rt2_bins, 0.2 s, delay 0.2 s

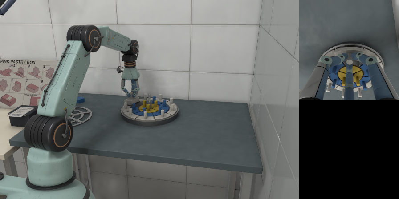R 541 -121 78, 0 0 -100, 51 -86 0, 9, tips 0 -11 146, 11 7 147, -11 7 146. Base. Camera -777 -526 600, 90 21 -37, 22 -98 -2

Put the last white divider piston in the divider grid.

0 127 127 125 129 125 129 255 128 128 128 128 128 128 128 128 128 128 128 128
